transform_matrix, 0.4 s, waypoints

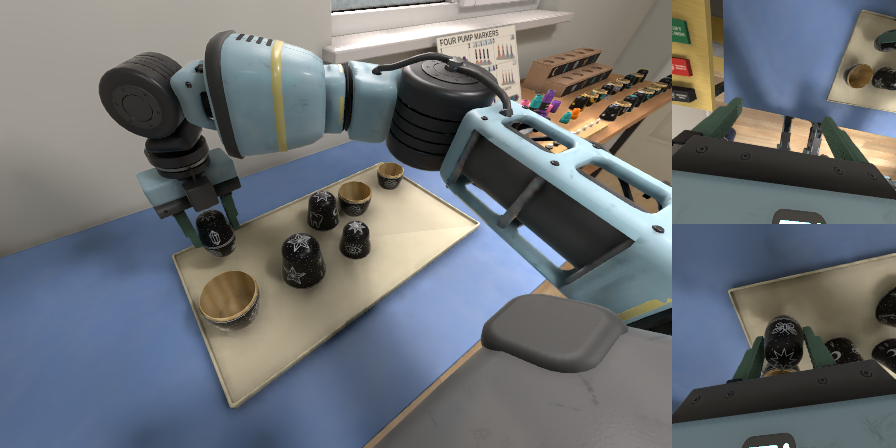R 611 -46 87, -1 1 -100, 9 -100 -1, 52. L 444 222 325, 0 0 -100, 0 -100 0, 110. Base. Head -34 45. Camera 255 -45 398, 59 -39 -71, -56 -83 0
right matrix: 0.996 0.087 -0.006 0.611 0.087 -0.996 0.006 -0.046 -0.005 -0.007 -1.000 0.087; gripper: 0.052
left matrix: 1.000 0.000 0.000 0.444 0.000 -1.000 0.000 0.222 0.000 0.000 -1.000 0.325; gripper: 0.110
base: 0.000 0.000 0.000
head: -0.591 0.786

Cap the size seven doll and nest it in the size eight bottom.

right matrix: 0.996 0.086 -0.007 0.614 0.086 -0.996 0.005 -0.120 -0.006 -0.006 -1.000 0.135; gripper: 0.040
left matrix: 1.000 0.000 0.001 0.445 0.000 -1.000 0.000 0.221 0.001 0.000 -1.000 0.325
